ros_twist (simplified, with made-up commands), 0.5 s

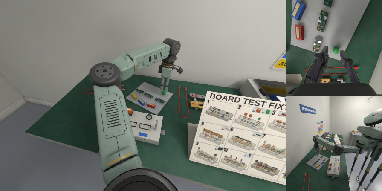R 797 -168 78, -1 1 -100, 95 -31 -1, 35. Base. Head -3 43. Camera 239 -5 533, 73 -4 -69, -5 -100 0

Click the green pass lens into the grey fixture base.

twist: {linear: {x: 0.007, y: -0.009, z: -0.001}, angular: {x: 0.00, y: 0.00, z: 0.00}}
gripper: {position: 0.035}
cmd_vel: {linear: {x: 0.000, y: 0.000}, angular: {z: 0.000}}
head: {pan: 0.00, tilt: 0.00}
